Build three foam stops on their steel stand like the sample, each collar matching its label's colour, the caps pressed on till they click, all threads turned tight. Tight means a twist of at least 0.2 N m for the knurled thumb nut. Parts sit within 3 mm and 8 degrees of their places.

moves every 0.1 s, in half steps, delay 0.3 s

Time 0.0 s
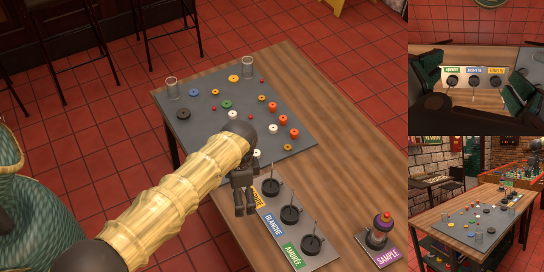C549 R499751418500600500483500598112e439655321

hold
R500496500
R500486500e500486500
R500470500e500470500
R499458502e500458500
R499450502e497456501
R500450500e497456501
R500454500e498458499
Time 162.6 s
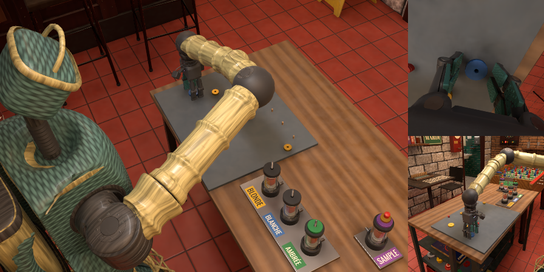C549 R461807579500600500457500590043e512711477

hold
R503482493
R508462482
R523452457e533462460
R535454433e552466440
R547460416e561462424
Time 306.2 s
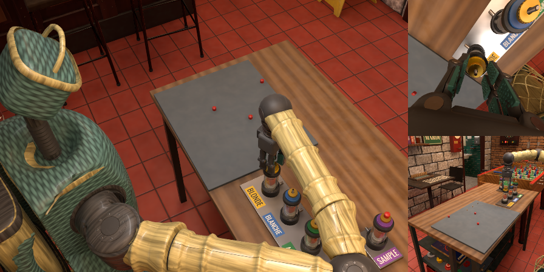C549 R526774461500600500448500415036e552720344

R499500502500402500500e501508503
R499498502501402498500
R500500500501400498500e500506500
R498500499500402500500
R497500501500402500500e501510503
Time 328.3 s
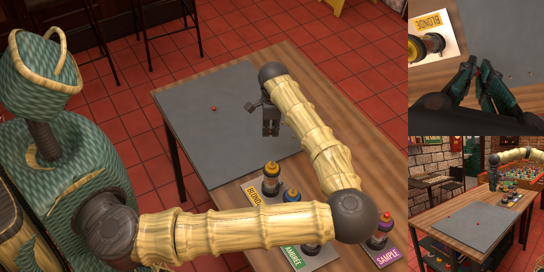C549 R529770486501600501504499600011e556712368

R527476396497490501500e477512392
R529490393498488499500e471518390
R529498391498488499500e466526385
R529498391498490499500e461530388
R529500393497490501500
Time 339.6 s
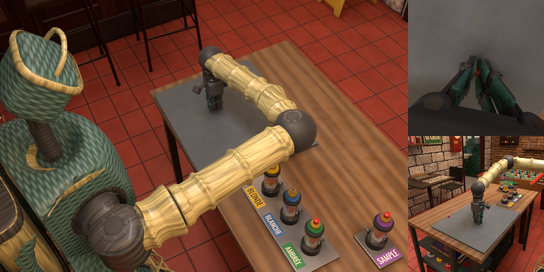C549 R482803554500600500469500595010e538725449

R542456412e540472413
R543458410498498499500e538474407
R542456412498498499500e534478406
R543456410497498501500e528474403
R544458408497498501500e526478400
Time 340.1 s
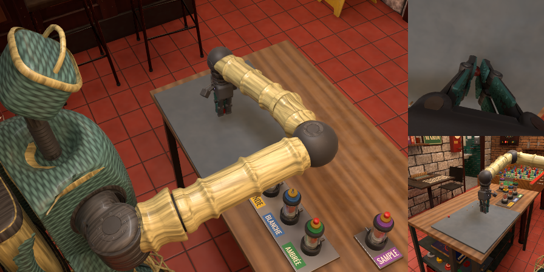C549 R492791532500600501467499595010e548717427

R543456410e521482400
R542456412498498499500e517482400
R541458409e511482398
R541458409497498501500e507484398
R542456412497498501500e504486395
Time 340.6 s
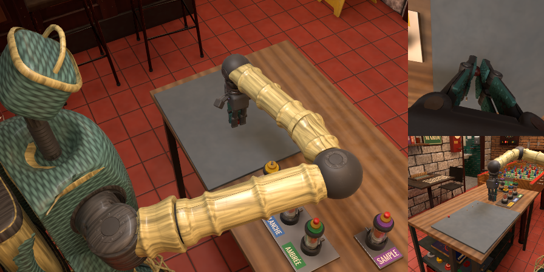C549 R504779508500600501466499594010e555712399

R543456410e498490397
R543456410498498499500e494490393
R543458410e490496391
R543466410498498499500e487502394
R545476406e482508390
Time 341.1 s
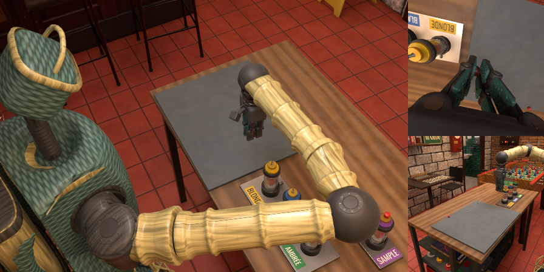C549 R515767483500600501464499593010e555708369

R545486404497498501500e477516390
R545494404497498501500e474522393
R546500402498498499500e468526393
R545502404498498499500e464530395
R541504415
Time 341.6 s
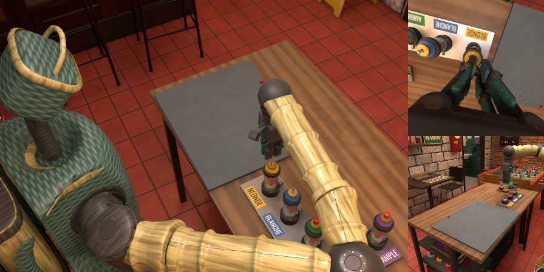C549 R527761457500600501462499593010e550712339

R534508430498498499500
R522516453
R511520474
R505518489
R502512496
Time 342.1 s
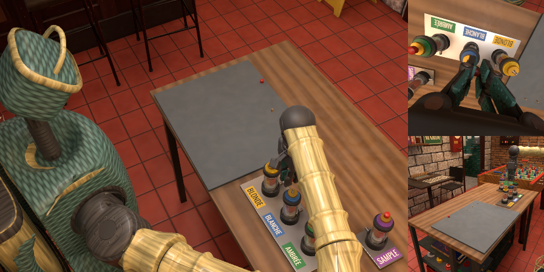C549 R537764436500600501461499592010e541718317

R500506500
hold
hold
hold
hold
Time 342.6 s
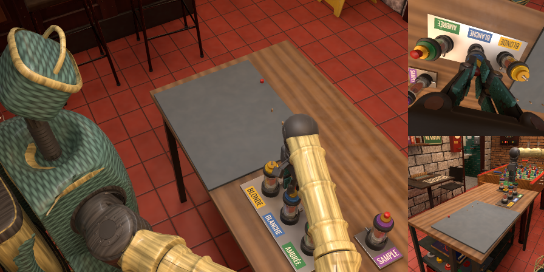C549 R538767435500600500461500592010e540719315

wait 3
R499506502
R499514502
R500518500
R500516500
R497516501
R497516501
R497512501
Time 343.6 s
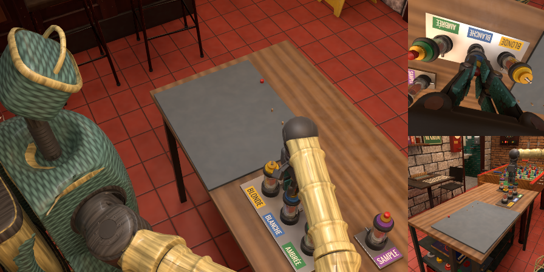C549 R538771435500600500461500592010e540720315

hold
hold
R497502501
R497494501
hold
R497492501
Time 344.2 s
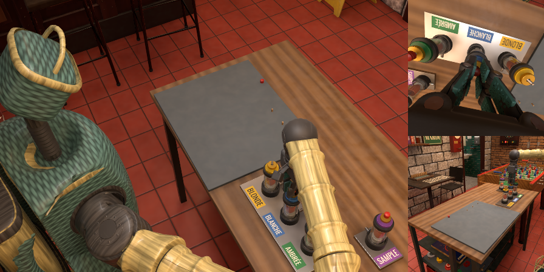C549 R538771435500600500461500592010e540720315

hold
hold
R497492501500500500520
hold
hold
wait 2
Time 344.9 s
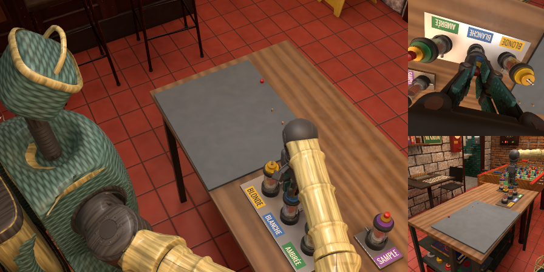C549 R538770435500600500461500592030e540720315

hold
hold
R499480502500500500505
R499462506
R496456524e513486530
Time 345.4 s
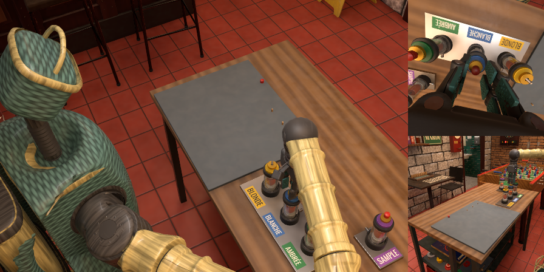C549 R538770435500600500461500592030e540720315

R495460548e525482554
R495478576e535478580
R495494598
R493504608
R492508610
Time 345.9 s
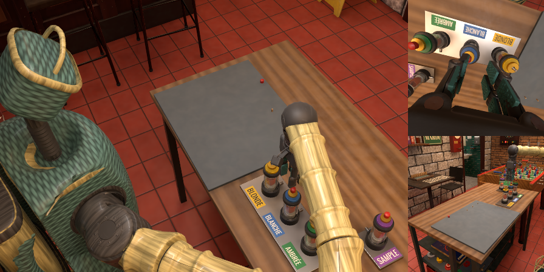C549 R537760445500600500461500592035e545715326

R491512607e529490610
R492518605e524496606
R494526604e519498604
R494530606502498501500e514500608
R492532605e510502604
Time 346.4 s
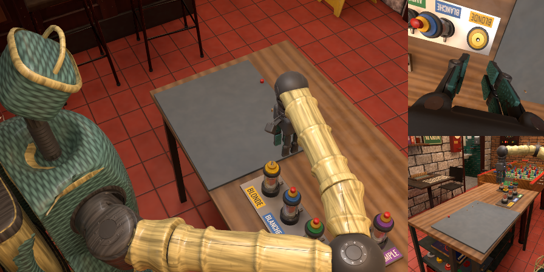C549 R536763474500600499461501592035e554710356

R493532603e505506605
R493532603e502510603
R494530604e497512603
R495532602e493512597
R494532604e489516602
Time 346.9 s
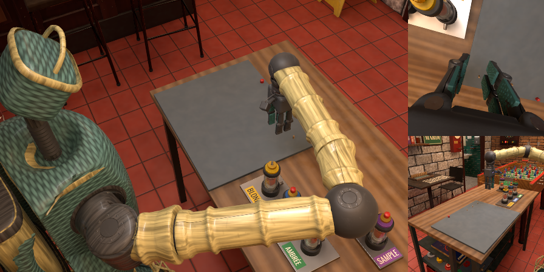C549 R534772505499600499460500592035e556711385

R494532604e484516602
R494532604e480516602
R494532604e476518596
R493532603e472520597
R494532604e466522599
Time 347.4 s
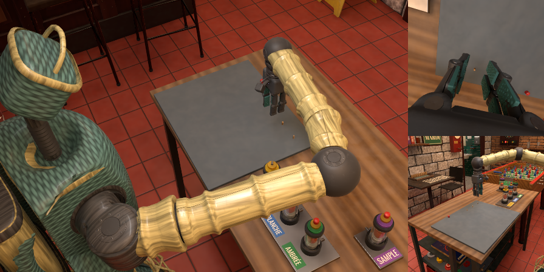C549 R533780531499600499460501592035e552715413

R494530604e462522599
R494532604e457524595
R494532604e451522594
R494532604502498496500e444526596
R495530602e438528593
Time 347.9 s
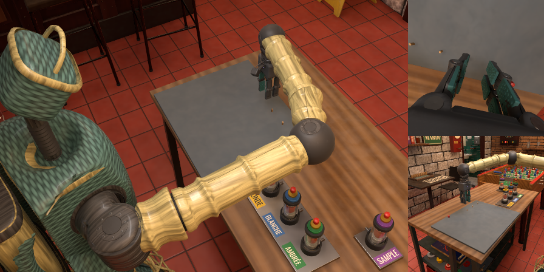C549 R531789562499600499460500592035e542721441

R495528592e438528589
R496528576503500499500
R499524552
R501518533
R501512518
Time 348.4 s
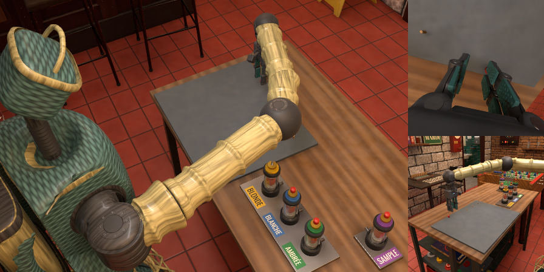C549 R530797586499600499459501591035e526728466

R500508511
hold
hold
hold
hold
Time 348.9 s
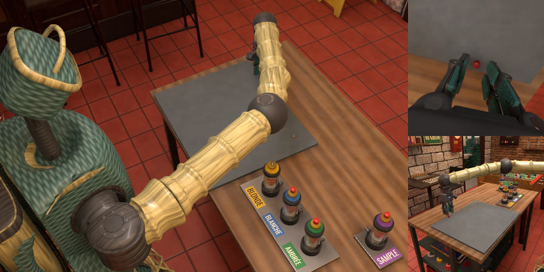C549 R530800590500600500459500591035e521731471

R500500500
hold
R503500499
hold
R500500500
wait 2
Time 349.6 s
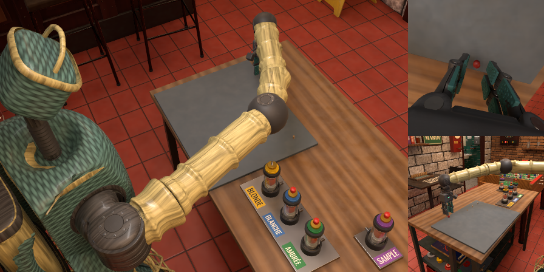C549 R530800590500600500459500591035e521731471

R498514499
R496528500
R496532500
R497522501
R498514499e500516500
R500510500
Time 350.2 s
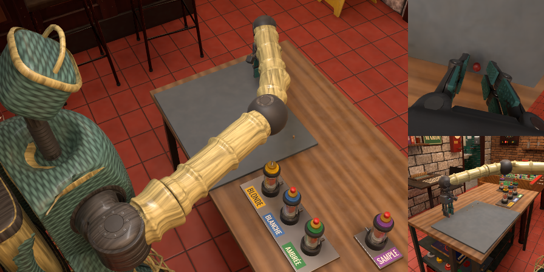C549 R530805590500600500459500591035e521733471

hold
hold
R498498499500500500465
hold
hold
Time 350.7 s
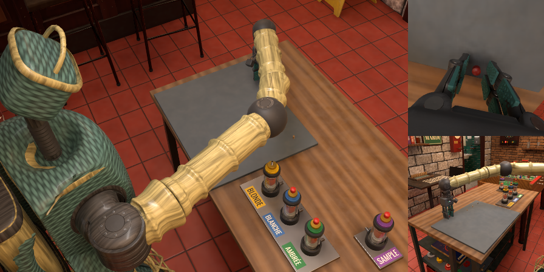C549 R530807590500600500459500591035e521735471

hold
hold
R500500500
hold
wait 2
R499480491
